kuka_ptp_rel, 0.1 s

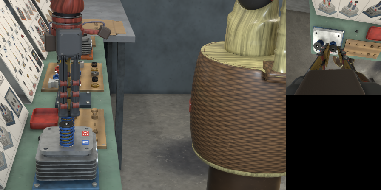R joints -45 28 23 82 0 46 23, 481 456 153, 0 0 -100, 39 -92 0, 29. Torso joints 251. Camera 225 1397 534, 9 -94 -34, -99 -11 5

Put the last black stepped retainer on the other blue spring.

PTP_REL {A1 0.00, A2 0.10, A3 0.03, A4 -0.05, A5 0.00, A6 -0.08, A7 0.00}
GRIP(24.8)
